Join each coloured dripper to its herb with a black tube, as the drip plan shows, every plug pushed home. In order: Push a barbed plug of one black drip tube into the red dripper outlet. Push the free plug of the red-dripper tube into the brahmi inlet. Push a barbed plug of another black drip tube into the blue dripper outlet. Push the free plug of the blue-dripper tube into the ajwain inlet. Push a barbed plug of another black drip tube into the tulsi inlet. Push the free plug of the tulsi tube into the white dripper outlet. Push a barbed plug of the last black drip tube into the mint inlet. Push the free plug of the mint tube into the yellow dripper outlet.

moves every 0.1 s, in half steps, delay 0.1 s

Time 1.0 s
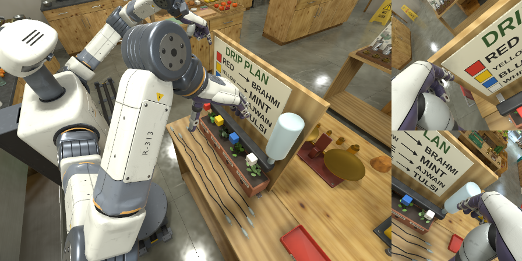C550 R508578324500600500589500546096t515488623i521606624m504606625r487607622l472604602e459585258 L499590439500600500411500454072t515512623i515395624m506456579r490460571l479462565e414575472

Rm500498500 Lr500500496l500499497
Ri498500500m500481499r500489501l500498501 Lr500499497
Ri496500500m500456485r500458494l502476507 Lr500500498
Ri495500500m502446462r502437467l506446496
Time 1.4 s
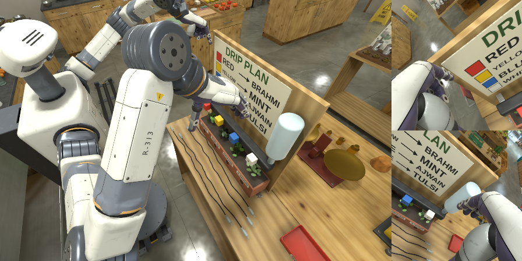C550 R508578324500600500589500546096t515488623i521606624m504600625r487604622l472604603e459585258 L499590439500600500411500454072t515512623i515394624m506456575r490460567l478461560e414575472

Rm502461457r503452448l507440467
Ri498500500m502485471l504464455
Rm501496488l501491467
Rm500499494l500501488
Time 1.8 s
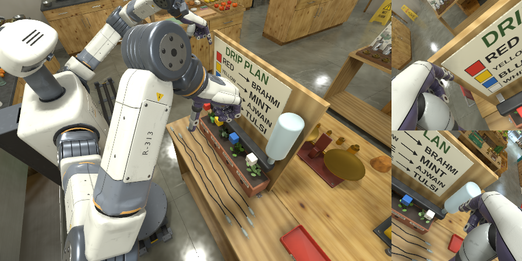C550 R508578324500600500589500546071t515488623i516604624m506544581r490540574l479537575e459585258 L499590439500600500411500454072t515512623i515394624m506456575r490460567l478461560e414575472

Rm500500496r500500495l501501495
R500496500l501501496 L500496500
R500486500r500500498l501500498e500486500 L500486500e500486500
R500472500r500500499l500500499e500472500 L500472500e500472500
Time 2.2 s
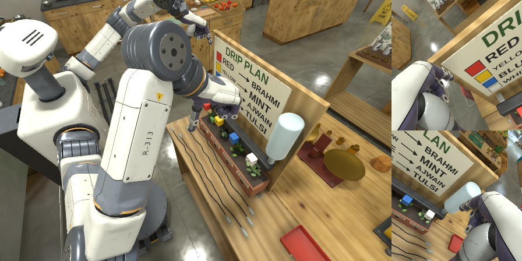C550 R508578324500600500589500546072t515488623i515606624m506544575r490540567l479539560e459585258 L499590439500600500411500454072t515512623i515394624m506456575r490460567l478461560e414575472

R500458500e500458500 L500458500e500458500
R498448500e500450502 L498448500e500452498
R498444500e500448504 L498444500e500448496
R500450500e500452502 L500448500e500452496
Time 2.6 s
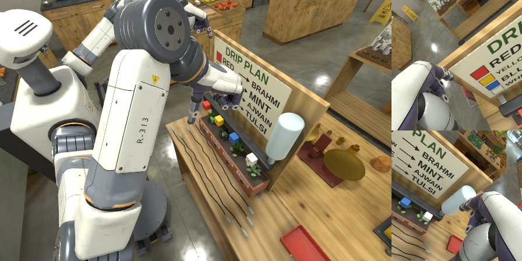C550 R508570324500600500589500546072t515488623i515606624m506544575r490540566l479539560e459577259 L499582439500600500411500454072t515512623i515394624m506456575r490460567l478461560e414568471

R502456500e500458500 L502456500e500456500
R502458500e500458500 L502458500e500458502
R500458500e500456500 L500458500e500456502
R500456500e500456500 L500456500e500456502
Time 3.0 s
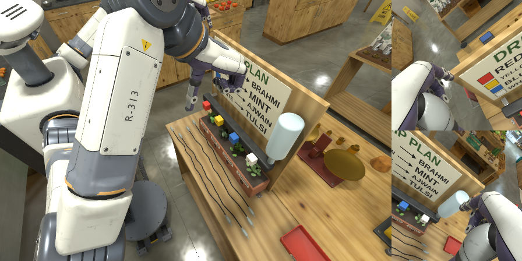C550 R508561324500600500589500546072t515488623i515606624m506544575r490540566l479539560e459568259 L499573439500600500411500454072t515512623i515394624m506456575r490460567l478461560e414558471

R498454500e500454500 L498454500e500454500
R500454500e500454500 L500454500e500454500
R500454500e500454500 L500454500e500454500
R500454500e500454500 L500456500e500454500
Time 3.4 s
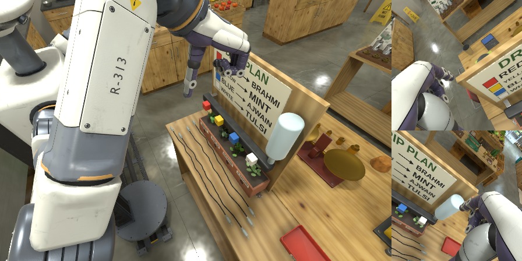C550 R508552324500600500589500546072t515488623i515606624m506544575r490540566l479539560e459559259 L499564439500600500411500454072t515512623i515394624m506456575r490460567l478461560e414550471

R500460500e500458498 L500460500e500458502
R500468500e500462494 L500468500e500462506
R500482500 L500480500e500476504
L500494500
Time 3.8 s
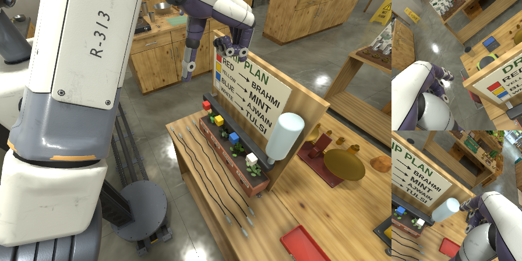C550 R508544324500600500589500546072t515488623i515606624m506544575r490540566l479539560e459551258 L499555439500600500411500454072t515512623i515394624m506456575r490460567l478461560e414541471

hold
hold
hold
hold
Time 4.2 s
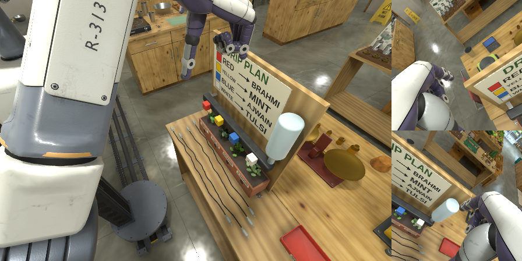C550 R508543324500600500589500546072t515488623i515606624m506544575r490540566l479539560e459550258 L499555439500600500411500454072t515512623i515394624m506456575r490460567l478461560e414540472

B500499498
B500491487
B500478471
B500469459
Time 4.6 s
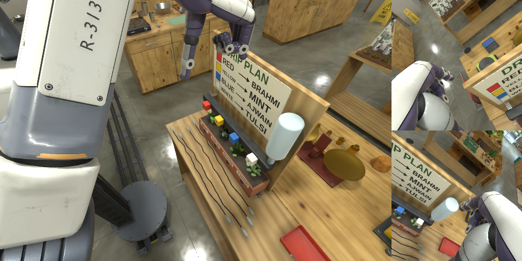C550 R507542322500600499589500545072t515488623i515606624m506544575r490540566l479539560e458550256 L500555438500600499411500455072t515512623i515394624m506456575r490460567l478461560e416540470

B501469458
B502477468
hold
hold
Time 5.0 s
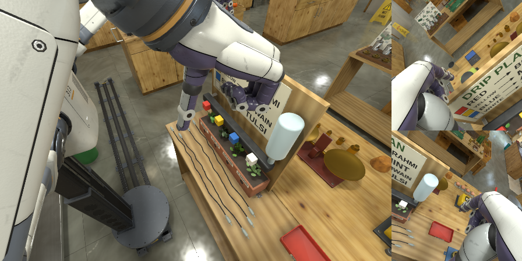C550 R509544291500600501594500534072t515488623i515606624m506544575r490540566l479539560e450550235 L515555406500600501406500466072t515512623i515394624m506456575r490460567l478461560e434540452

hold
hold
hold
hold
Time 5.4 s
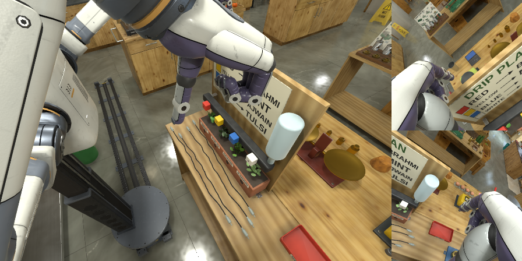C550 R506542298500600499594500534072t515488623i515606624m506544575r490540566l479539560e450550235 L512555413500600499406500465072t515512623i515394624m506456575r490460567l478461560e434540453

hold
hold
hold
hold
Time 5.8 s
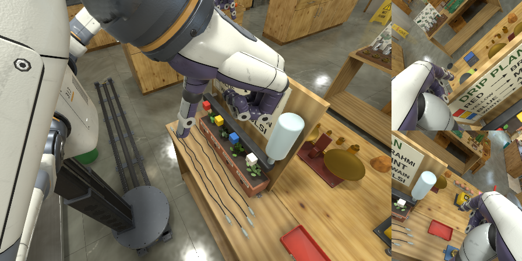C550 R509544292500600501594500534072t515488623i515606624m506544575r490540566l479539560e450550235 L514555407500600501406500466072t515512623i515394624m506456575r490460567l478461560e434540452

hold
R504502498500498500500t500508502i500493502 L503508488494500500500t500492502i500507502
R508508493500496500500t500512502i500489502 L506520471488502501500t500488502i500511502
R510510501498494498500t500512501i500487501 L507538461478502504500t500488501i500513501
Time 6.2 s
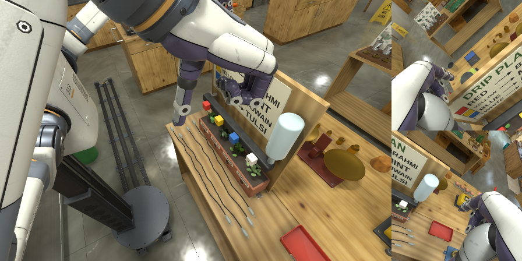C550 R507542296500600499594500535069t515490624i515604624m506544575r490540566l479539560e450550235 L513555410500600498406500466069t515510624i515396624m506456575r490460567l478461560e434540453

R511508517494492496500t500509498i500489495 L507550461470502504500t500491498i500511495
R512508531492490495500t500509493i500490490 L507560461462502505500t500491493i500510490
R515512537490486495500t500511486i501488483 L507564457458504503500t500489486i501512483
R517516535490484495500t501510484i501490487 L507562453458502505500t501490484i501510487
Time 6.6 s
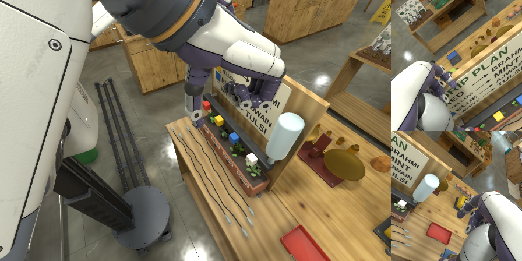C550 R510544297502600497592499539044t515505622i515585620m506544575r490540566l479539560e452549236 L515564401497598480406491468044t515495622i515415620m506456575r490460567l478461560e436548455

R520518531490482495500t501511489i501490493 L506558447458502505500t501489489i501510493
R522520528490482495500t501512495i501491499 L504552450460500507500t501488495i501509499
R520520531490482495500t501510498i501495500 L503546456461498509500t501490498i501505500
R519520537489482493500t501508499i501495500 L499540460459496509500t501492499i501505500
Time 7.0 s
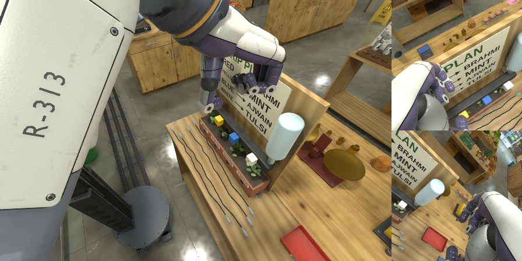C550 R514548303506599489587500550022t517520607i517571608m506544575r490540566l479539560e454547239 L516575390494588454406479473022t517480607i517429608m506456575r490460567l478461560e438560458

R517520539489482493500t500502498i501494497m500500498r500501499l500500499 L497538464459496509500t500498498i501506497m500500498r500500499l501500499
R517522541489480493500t500497500i500497500m500500499r500501500l500501500 L495536464459496511500t500503500i500503500m500500499l501500500
R517524539492480495500t500500501l500500501 L497534464459496511500t500500501
R517528537492480495500t500504499i500495499l501500500 L497530464461494511500t500496499i500505499
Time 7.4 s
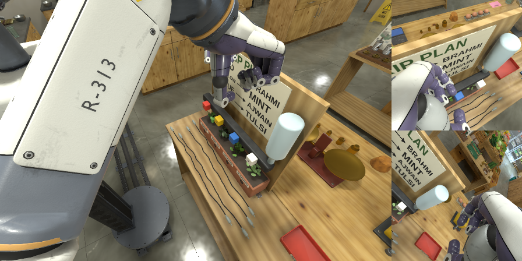C550 R518552311513598483580500561014t517526605i518565606m506544573r490540565l479539559e458546242 L515582382490572431408466478013t517474605i518435606m506456573r490460566l479461559e439572460

R517528537494480494500t501516494i503485493m500500498r500500497l500500498e511492513 L496526468461492513500t501484494i503515493m500500498r500500497l500500498
R515526539494480494500t500501500i500502500m500500501r500499500l500500499 L492522473461492515500t500499500i500498500m500500501r500500501l500500501
R513526539494480494500r500500501l500500501 L490518477461492515500r500500501l500500501
R511528541494480494500i498509504 L490516477463492515500i498491504
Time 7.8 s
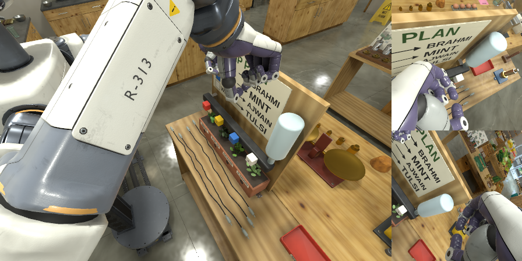C550 R521557318518596480571501571000t518535603i519557604m506544573r490540564l479539558e460545245 L514587374488550414413453485000t518465603i519443604m506456573r490460565l479461559e438583461

R511530541494480494500 L490516477463492515500
R513530539496478494500 L490516479463492517500
R513532537496478494500 L491516483463492517500
R511532539496478494500 L493512486463490519500
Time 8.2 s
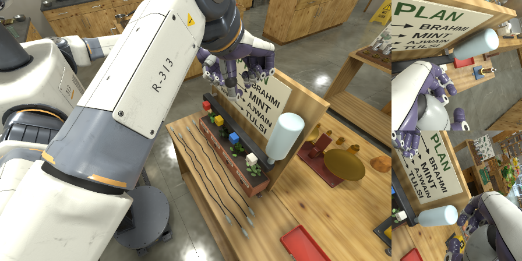C550 R524563326525594479560502580011t517528606i518566608m506544574r490540566l479539560e464545248 L512589370489525404419442494011t517472606i518434608m506456574r490460566l479461560e436594462

R507532542498480494500 L493510490463490519500
R507534542498480494500 L494508494465490519500
R507536542498478494500 L494508496465490519500
R507536542498478494500e513504513 L494510496465490521500
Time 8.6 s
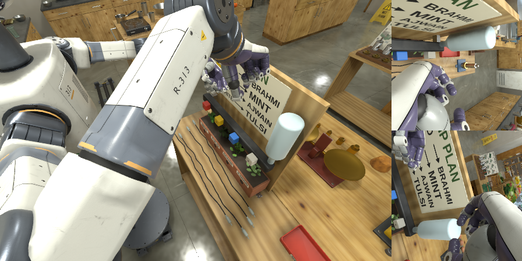C550 R526569334531593480548502588012t517528606i518566608m506544574r490540566l479539560e467546251 L511590367494500400427432505011t517472606i518434608m506456574r490460566l479461560e433603462

R505536540500478494500e513504513 L494510496465490521500
R503538540502478494500e513508511 L494510500465488521500
R503540540502478494500 L494508504465488521500
R501540540502478494500 L495510508465488521500
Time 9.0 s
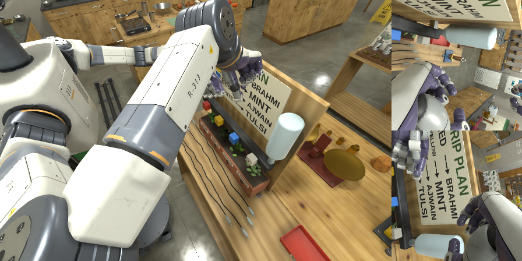C550 R527577342538591485534502594012t517528606i518566608m506544574r490540566l479539560e470547253 L510591367503476403437424517011t517472606i518434608m506456574r490460566l479461560e428612462

R501542540504478494500 L497510512465490521500
R497542538506480494500 L499512514465490521500
R495544536506480494500 L499512514466488523500
R492544533506480494500 L497512512468488522500
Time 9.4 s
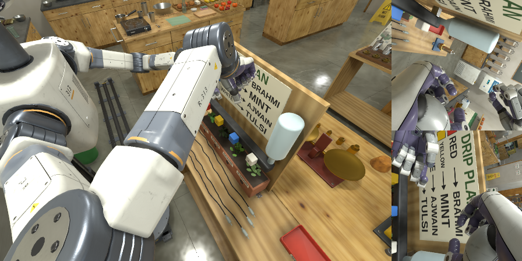C550 R528585351543590492520499598012t517528606i518566608m506544574r490540566l479539560e473551255 L510592370515455412446421530011t517472606i518434608m506456574r490460566l479461560e423620462

R490546531506480494500 L495512514468488522500
R488548529508480493500 L497516518468488522500
R492550529510482493500e506522498 L497518520468488522500
R496552528512484493500e506522498 L498520522468488522500
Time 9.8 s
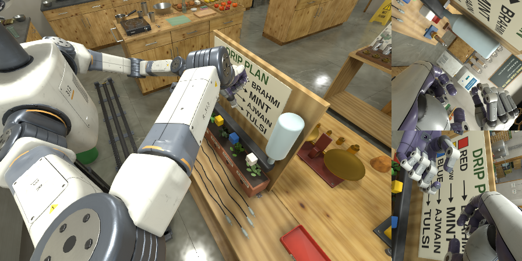C550 R526594357548588502506495600012t517528606i518566608m506544574r490540566l479539560e475555256 L510594373531441426455422544011t517472606i518434608m506456574r490460566l479461560e417627462

R500552526512484493500 L498522524468488522500
R502554524511486491500 L498524526468488522500
R503556520511488491500 L498524528468488522500
R505558514511490491500 L496524526468488522500
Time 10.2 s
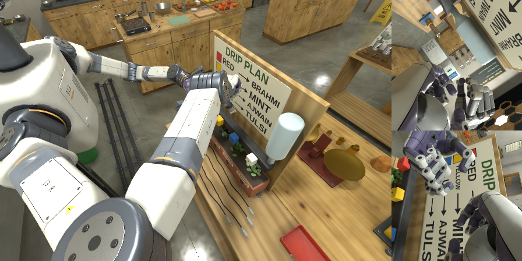C550 R526604363551585513495487599012t517528606i518566608m506544574r490540566l479539560e477560256 L510598379546432443463427557011t517472606i518434608m506456574r490460566l479461560e410633461

R505560508511494491500 L496524526468488524500
R500560500511496491500 L496528526468488524500
R495560492511498491500 L494530529468488522500
R493558482509500491500 L490536531470486522500
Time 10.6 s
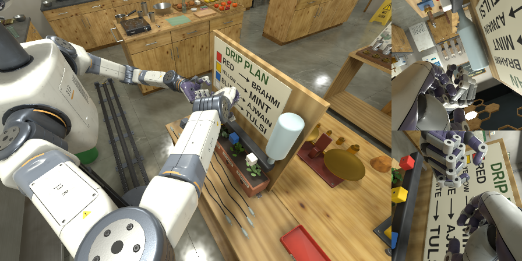C550 R527615366556580522489480597012t517528606i518566608m506544574r490540566l479539560e478568255 L510603385562430463469436570011t517472606i518434608m506456574r490460566l479461560e404636462

R490556475509502491500 L488536533470486524500
R488554471507504491500 L488538531470486524500
R488554467506506494500 L490540533468486524500
R485550465504506494500 L488540531468486524500
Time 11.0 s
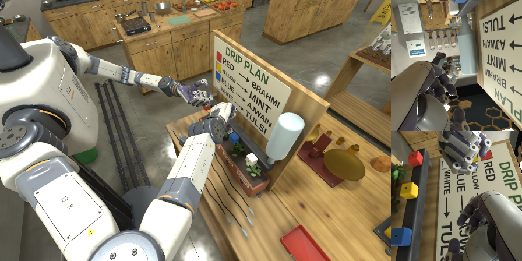C550 R525626361560575526489475596012t517528606i518566608m506544574r490540566l479539560e474577250 L509610392575436484472447580011t517472606i518434608m506456574r490460566l479461560e398637464

R487548461502508494500 L488540531470486522500
R487548459500508494500 L482544529470486522500
R491548459500508494500 L476546530470484522500
R495546460500508494500 L470548528472484524500
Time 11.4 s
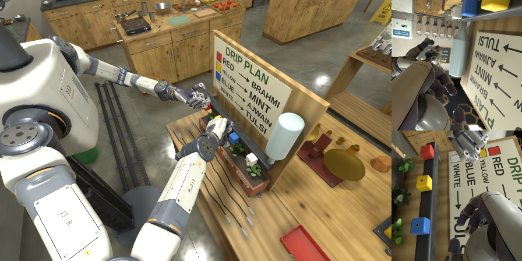C550 R523636354565572524493474596012t517528606i518566608m506544574r490540566l479539560e468587244 L507619399585448504472460587011t517472606i518434608m506456574r490460566l479461560e392639465

R499548460498510494500 L468550524472484524500
R503548462496510494500 L468552526470484524500
R507548461496510494500 L470552526470484522500
R509548459494512496500 L468552526470484524500
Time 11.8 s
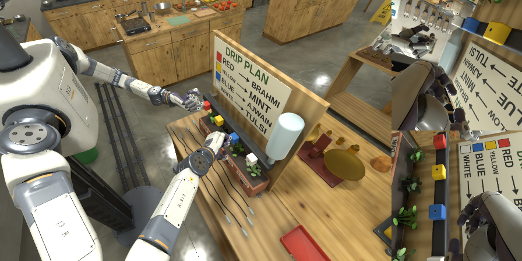C550 R522646346569570519497476597012t517528606i518566608m506544574r490540566l479539560e462593240 L501629405591465522467473591011t517472606i518434608m506456574r490460566l479461560e384641465

R509544461494510496500 L470548524474484522500
R506528475496506496500 L479532518483488515500
hold
hold
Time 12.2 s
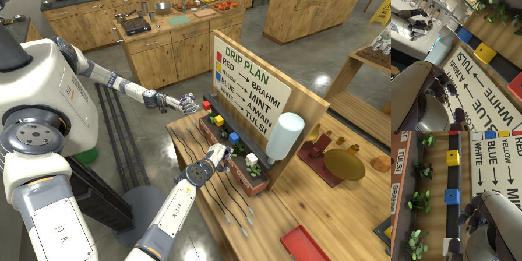C550 R524654338571569513503479598012t517528606i518566608m506544574r490540566l479539560e458597238 L495639410592484536461484591011t517472606i518434608m506456574r490460566l479461560e377643464

hold
hold
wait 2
L500498498
hold
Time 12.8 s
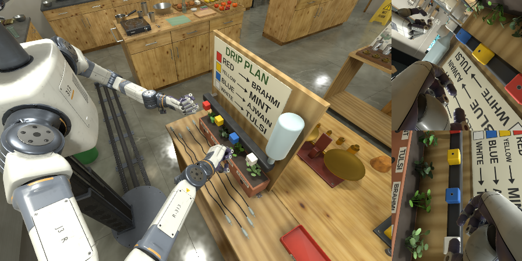C550 R524654338572568512503479598012t517528606i518566608m506544574r490540566l479539560e458597238 L495639410592484537461484591011t517472606i518434608m506456574r490460566l479461560e377643464

hold
hold
R499516484498504500500 L487522511489492509500
R500532468494508498500 L471544520477486518500
R497542454492510497500 L462556527472482524500
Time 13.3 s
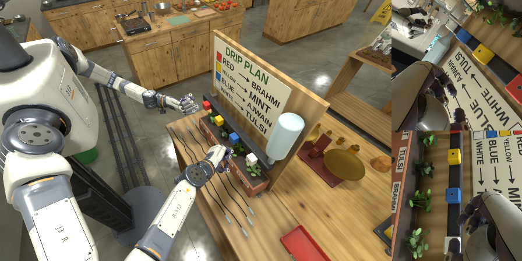C550 R524655338572569512504480598012t517528606i518566608m506544574r490540566l479539560e458597238 L495640411591487538460485590011t517472606i518434608m506456574r490460566l479461560e376643464

R493538452492510497500 L462554525472480524500
R489536453492510497500 L464556527472480524500
R487534453490510497500 L462560527472480524500
R482534451490508497500e483488485 L458558525474480524500
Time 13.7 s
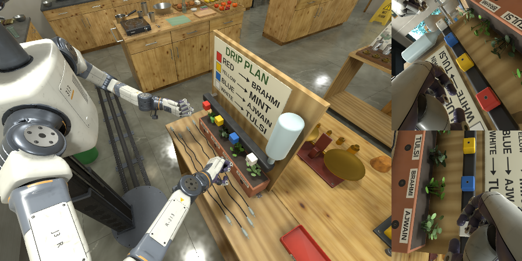C550 R523662328574568503510485598012t517528606i518566608m506544574r490540566l479539560e454599235 L487652416586510550450496587011t517472606i518434608m506456574r490460566l479461560e368645462

R480532449490508499500 L453556521474478524500
R480532449490508499500 L445554518476478524500
R480532451490508499500 L439554514476476526500
R483530453490508499500 L435552513476476526500
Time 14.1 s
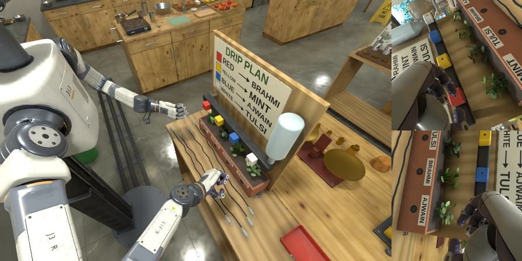C550 R519669318575566494515492598012t517528606i518566608m506544574r490540566l479539560e450596232 L477665421575533558438501579011t517472606i518434608m506456574r490460566l479461560e360645461

R483528457490508499500 L435552511476476526500e462494495
R485524463492506499500 L437550513478478524500
R488520471494504498500 L443546510480480522500
R492514478494504498500 L455538509483484517500
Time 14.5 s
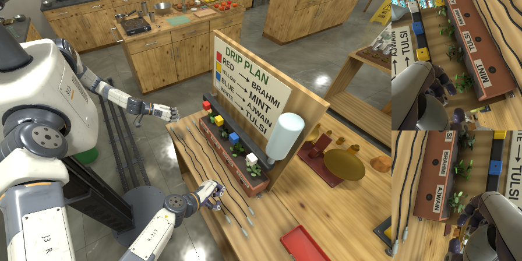C550 R516674309575565486520498598012t517528606i518566608m506544574r490540566l479539560e447595230 L464676424558554561427502568011t517472606i518434608m506456574r490460566l479461560e352644459

R495510486 L470524506489488511500
L484512503494494506500
hold
R500500500 L500502500
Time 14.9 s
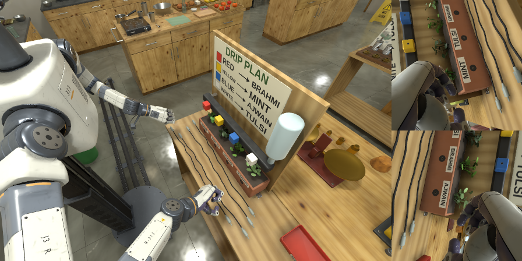C550 R515677306575564483522500598012t517528606i518566608m506544574r490540566l479539560e447595230 L457681425548564560421501561011t517472606i518434608m506456574r490460566l479461560e348644459

hold
hold
hold
R502504500500504500500 L500502502500494500500
R504508500500508500500 L498508504500488500500
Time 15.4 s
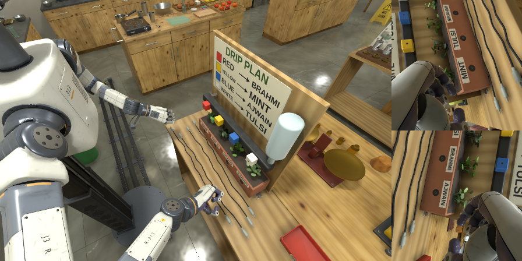C550 R515677306575564483522500598012t517528606i518566608m506544574r490540566l479539560e447595230 L456682425547565560421500561011t517472606i518434608m506456574r490460566l479461560e348644459

R506516500500514500500 L498516506500478500500
R508524499500518500500 L499522508500470500500
R512530499500524500500 L499526510500464500500
R514534499500528500500 L497526512502462500500
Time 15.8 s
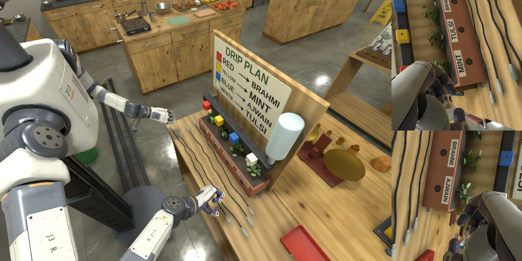C550 R516679306573564477530500595012t517528606i518566608m506544574r490540566l479539560e448598232 L456685427539565566414501550011t517472606i518434608m506456574r490460566l479461560e348648452

R516536499500532500500 L497528512502460500500
R514538499500532500500 L497528514500458500500
R514536499500532500500 L499528512500460500500e520528438
R516536497500530500500 L499528512500460502500e526524444
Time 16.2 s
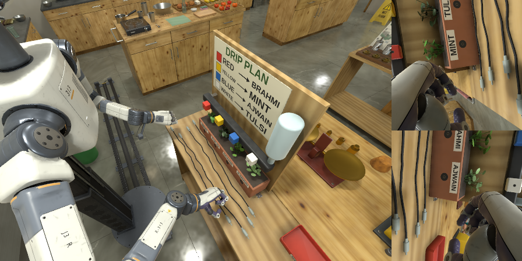C550 R518686305567564463549500587012t517528606i518566608m506544574r490540566l479539560e450608237 L455690430520565574403501525011t517472606i518434608m506456574r490460566l479461560e349655438

R516536499500530500500 L499528514500460502500
R516536499500530500500 L497528514500460500500
R516536499498532500500 L497528514500460500500
R516536497498532500500 L497528514500460500500e539514463
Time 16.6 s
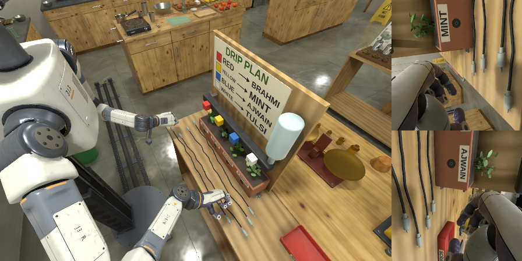C550 R521694304558565450566500575012t517528606i518566608m506544574r490540566l479539560e452618243 L453696433498565576400500498011t517472606i518434608m506456574r490460566l479461560e354659427

R516536499500530500500 L499528516500460500500e549512482
R518534499500530500500 L499528516500460500500e554508494
R516532499500528500500 L499526516500462500500e554506496
R514526499500524500500 L499524514500464502500e545504489
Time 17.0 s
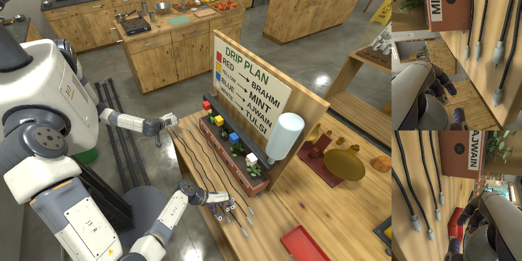C550 R524701303546564439580500560012t517528606i518566608m506544574r490540566l479539560e454627251 L452701436478565573404500471011t517472606i518434608m506456574r490460566l479461560e362661422

R508520499500516500500 L499518510500472502500
R506512500500510500500 L498512506500482500500
R502506498500506500500 L498506504
L498502502500496500500
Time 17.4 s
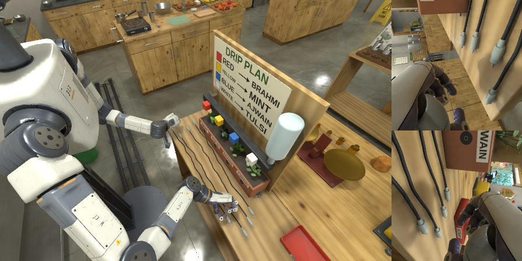C550 R526705302537564433587500549012t517528606i518566608m506544574r490540566l479539560e455631257 L451705438464565567412500452011t517472606i518434608m506456574r490460566l479461560e369662419

R500500500
L500500500500500500500
hold
hold
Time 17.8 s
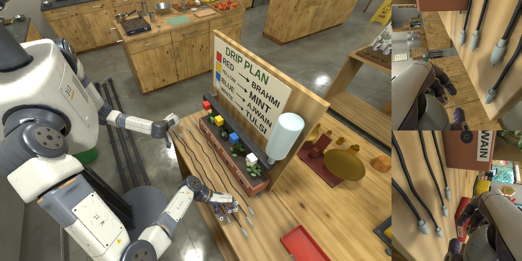C550 R526705302536564433588500548012t517528606i518566608m506544574r490540566l479539560e455632258 L451705438463565566413500451011t517472606i518434608m506456574r490460566l479461560e370662419

hold
R500500498
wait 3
R500514500 L500514500
R498530498 L500530500
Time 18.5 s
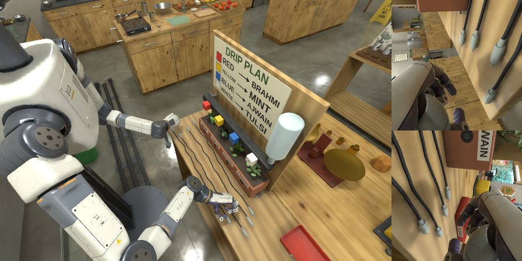C550 R526705302537564433588500548012t517528606i518566608m506544574r490540566l479539560e455632257 L451706438463565567413500451011t517472606i518434608m506456574r490460566l479461560e369662419

R498548498500498500500 L500548500
R498556500e498520522 L502556498
R498554500e500518524 L500554498
R498542500 L500542500
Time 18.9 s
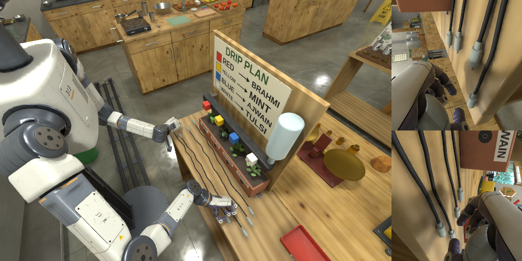C550 R525715302537564433587500549012t517528606i518566608m506544574r490540566l479539560e454635260 L451715438463564567413500451011t517472606i518434608m506456574r490460566l479461560e371662418

R498528500 L500528500
R498518500 L500518500
R500508500
hold
